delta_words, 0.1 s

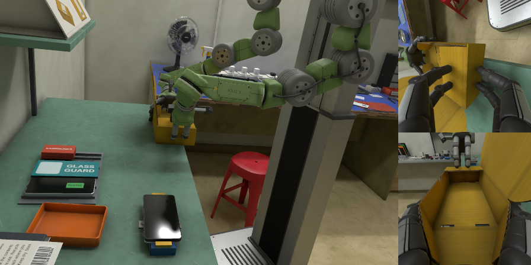R -51 467 1271, 15 30 -94, -99 0 -16, 126, tips 18 -77 144, 18 78 144, -18 76 145, -18 -76 145. L -16 435 1083, -11 77 63, 12 63 -76, 46, tips 18 30 147, 18 -32 146, -18 -31 146, -18 30 147. Base. Camera 1336, 5 38 92, 99 -13 0

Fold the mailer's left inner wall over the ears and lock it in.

R down 1 near 1 tipaway 0 close 2t500502501i500490504m500495502r500506503 L down 15 tipnear 2 close 1i500501500m500499501r500501500 B500500500
